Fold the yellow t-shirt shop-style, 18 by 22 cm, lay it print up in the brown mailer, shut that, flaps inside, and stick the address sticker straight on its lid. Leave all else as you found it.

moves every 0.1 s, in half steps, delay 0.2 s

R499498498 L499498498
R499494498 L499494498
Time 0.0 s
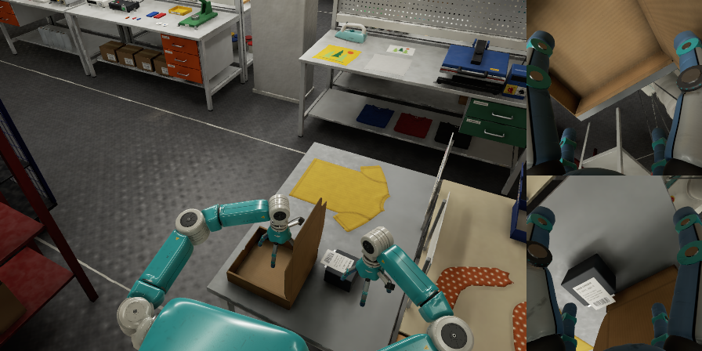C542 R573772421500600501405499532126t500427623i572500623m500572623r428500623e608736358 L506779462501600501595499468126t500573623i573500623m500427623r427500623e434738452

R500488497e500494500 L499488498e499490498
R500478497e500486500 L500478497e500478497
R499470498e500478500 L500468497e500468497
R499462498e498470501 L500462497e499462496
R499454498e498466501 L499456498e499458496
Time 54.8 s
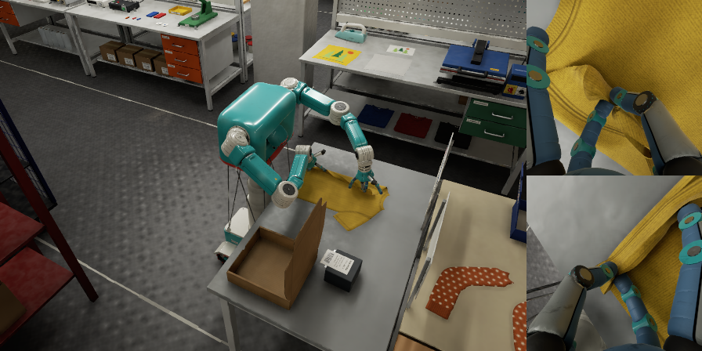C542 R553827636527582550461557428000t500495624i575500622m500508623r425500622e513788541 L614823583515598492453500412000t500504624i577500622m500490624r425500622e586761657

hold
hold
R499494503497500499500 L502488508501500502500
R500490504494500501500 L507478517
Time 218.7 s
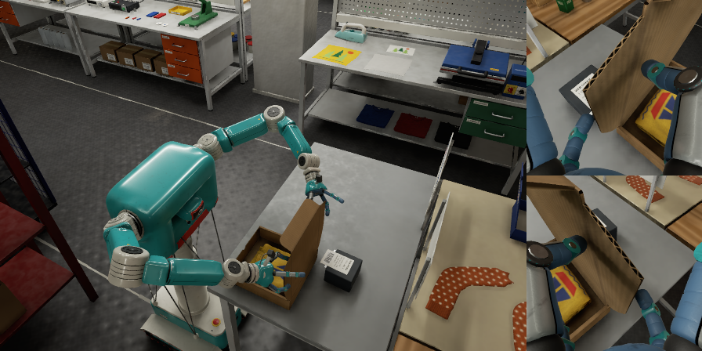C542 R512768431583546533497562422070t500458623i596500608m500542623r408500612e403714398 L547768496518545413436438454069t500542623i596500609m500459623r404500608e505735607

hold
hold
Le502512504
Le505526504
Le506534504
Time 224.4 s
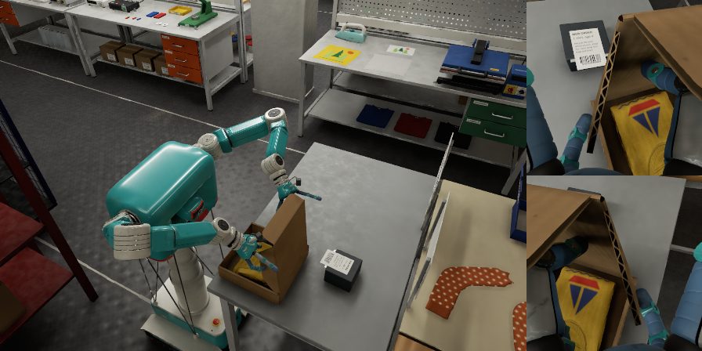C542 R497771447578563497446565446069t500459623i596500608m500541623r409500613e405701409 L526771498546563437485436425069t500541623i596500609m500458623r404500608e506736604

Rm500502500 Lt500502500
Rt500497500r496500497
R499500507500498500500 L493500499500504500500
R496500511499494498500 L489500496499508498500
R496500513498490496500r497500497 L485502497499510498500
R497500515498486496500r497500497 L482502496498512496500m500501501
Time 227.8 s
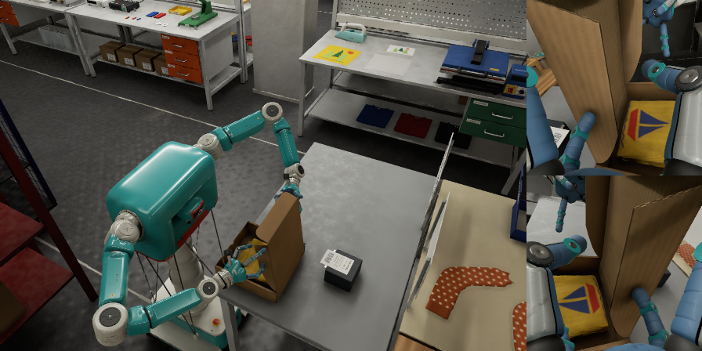C542 R485775452569506572561549438066t500458623i596500608m500537623r407500611e384758381 L515776505477507403414451517065t500542623i596500608m500463622r404500608e502735615

R493506504496476488500m500502501e522486504 L494502501491524491500m500501501
R493504504496476488500m500503501e525484505 L494500501491524491500m500500501
R491506505499476489500m500503501e528486506 L492502502491524491500m500498501
R492506506499478489500m500504501e529486508 L489504501489524492500m500497501
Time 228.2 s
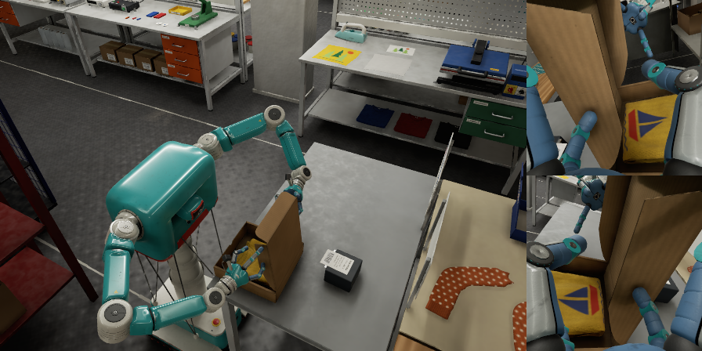C542 R483777452556503583575541448067t500458623i596500608m500538623r407500611e388755382 L514777507463504407415458533064t500542623i596500608m500464622r404500608e504737611

R488508508499478489500m500504501e526494507 L487504502489522492500m500496501
R485510510500480487500m500505501e524496508 L485508505487520493500m500495502
R480518513501480488500e522504507 L478514509488520495500m500494502
R478518514499482489500m500504501e519498506 L475516508490518494500m500493502
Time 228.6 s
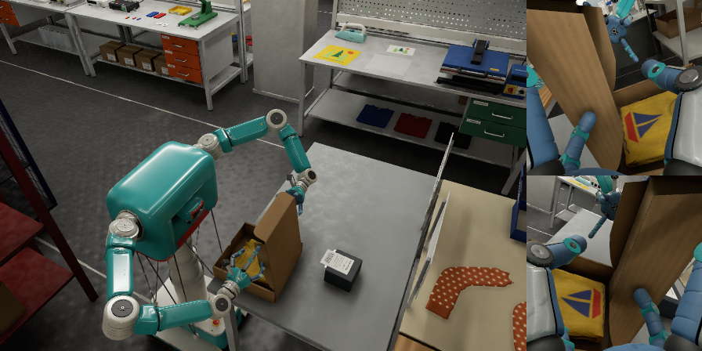C542 R480779452544500590584534458068t500458623i596500608m500540623r407500611e392752383 L512779509450500414419466547064t500542623i596500608m500464622r404500608e506740607

R482516514499486494500m500504501e516500505 L479516506494512496500m500493502
R493504508 Lm500492502
Lm500491501
Rm500504501 L495498496
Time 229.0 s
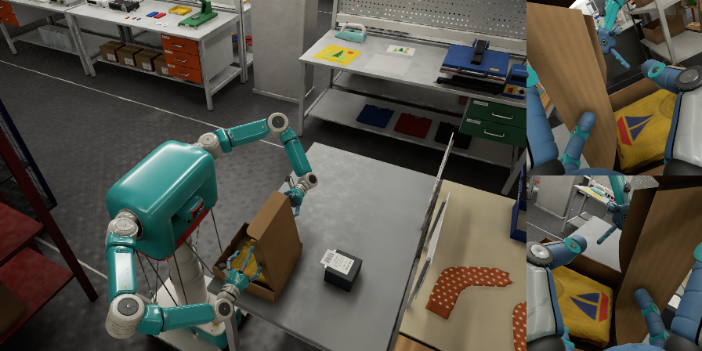C542 R477782453537498593589530465069t500458623i596500608m500541623r407500611e394752383 L509782511443498418422470555066t500542623i596500608m500462623r404500608e507742605

Rm500504501 Lm500492501
Lm500492501
hold
hold
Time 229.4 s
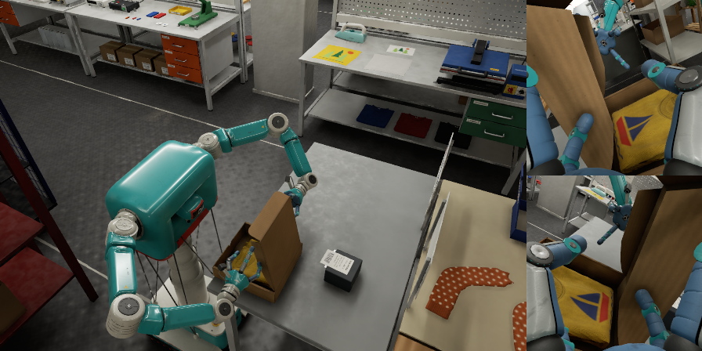C542 R477782454537498593589530466071t500458623i596500608m500542623r407500611e394752383 L509782511443498418422470555070t500542623i596500608m500458623r404500608e507742605

hold
R492504506 L491504500500504500500m500496500
R488512508501496502500e505502502 L487510502
R487516509m500501501e508498503 L486514503501504502500
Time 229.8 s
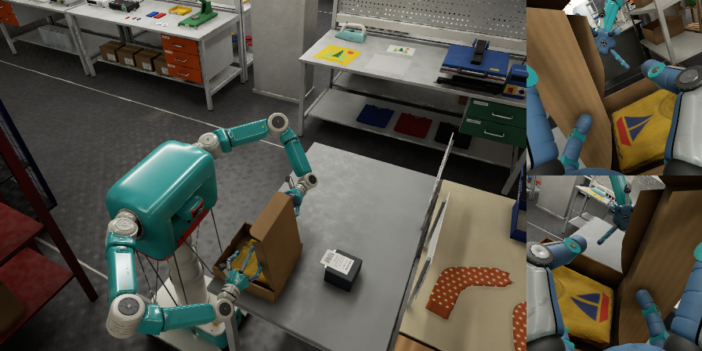C542 R477782454537498593589530466072t500458623i596500608m500543623r407500611e394752383 L509782511443498418422470555072t500542623i596500608m500456623r404500608e507742605

R487514509501496502500e505496502 L487514505502504504500m500498501
R485514510500494504500e508496503 L486514507502504504500m500499501
R486512507m500499500e508492503 L486512507503504501500m500500501
R488512506500496504500e505496502 L485512505503504501500m500502500
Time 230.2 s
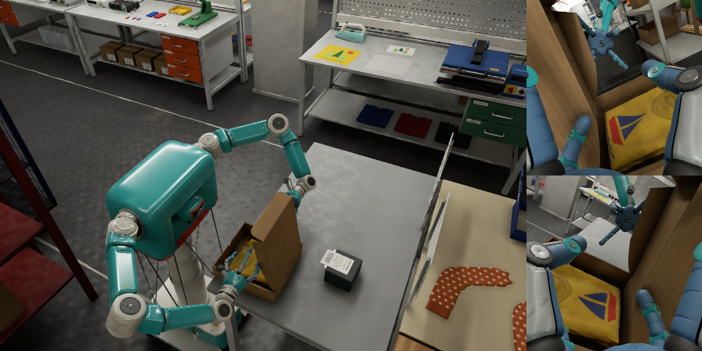C542 R474786455534498594589533468072t500458623i596500608m500543624r407500611e395752384 L506786512441498419424467556074t500542623i596500608m500454624r404500608e507744605

R488514506500498504500e503494501 L488510506504504503500m500504499
R486514507500498504500m500499499e505496502 L490512507504502503500
R488512506500498504500m500499499e506494504 L490514507503502501500
R488514506498498505500e505494502 L490514507504502500500
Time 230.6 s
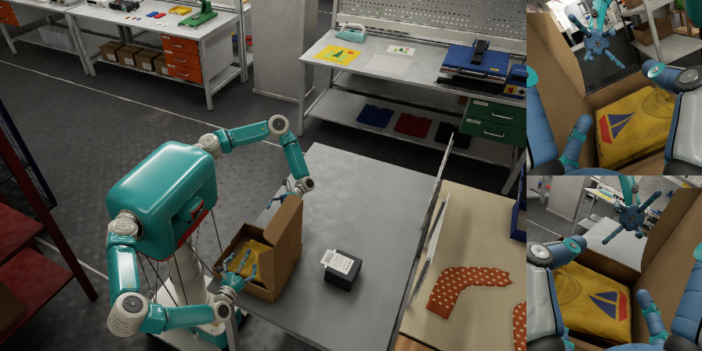C542 R472789457533499594588535470071t500458623i596500608m500543624r407500611e396750384 L504789513439499421426464557071t500542623i596500608m500457623r404500608e507745605

R489514505497498504500e509494504 L489512505504502500500m500501500
R489516505498498505500e505498502 L489516505505502502500
R491508505499498503500e512492505 L493510504503502501500
R489518505498498505500e508496503 L491518505505502502500
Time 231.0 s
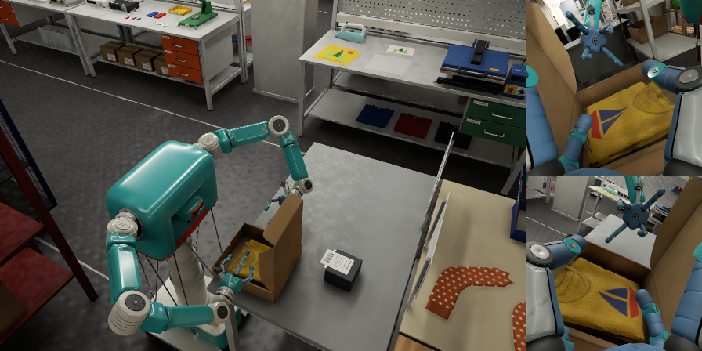C542 R470792458531501595588538471070t500458623i596500608m500542623r407500611e398749385 L502792514438502422427462557070t500542623i596500608m500458623r404500608e507745605

R495512503497498504500e514492506 L495510503504502500500
R495516503496498505500e512496505 L495514503506502499500
R500510500496498505500e505498502 L500512500506502499500
R502514499496498505500e512504505 L502516499506502499500
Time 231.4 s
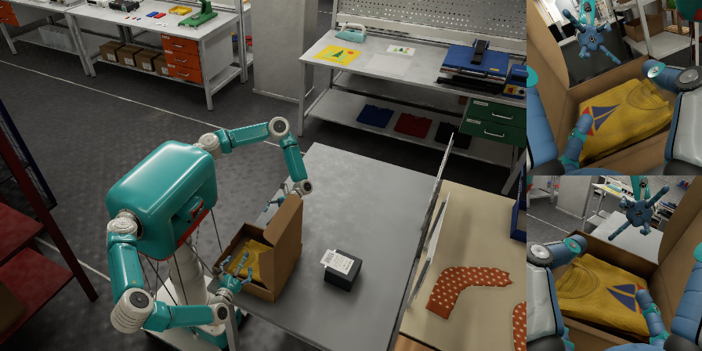C542 R469796458530504595587540471070t500458623i596500608m500542623r407500611e400748386 L501796515437504423428460557070t500542623i596500608m500458623r404500608e508746604

R505514497494498505500e514502506 L504514495508502498500
R509510495494498505500 L508508494507502496500
R507514496494498505500 L509514495508502498500
R512510496495498503500 L512512494506502499500
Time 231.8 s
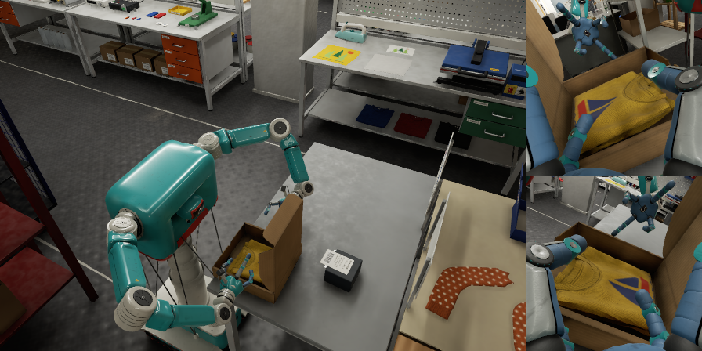C542 R470800458528509596585543471070t500458623i596500608m500542623r407500611e402748387 L502800514436509424428458555070t500542623i596500608m500458623r404500608e508746601

R512510494495498503500e523492511 L513510491505502497500
R514512493493498504500 L513510491507502496500
R516510492493498504500 L514510493507502496500
R514510493495498503500 L514512493504502495500
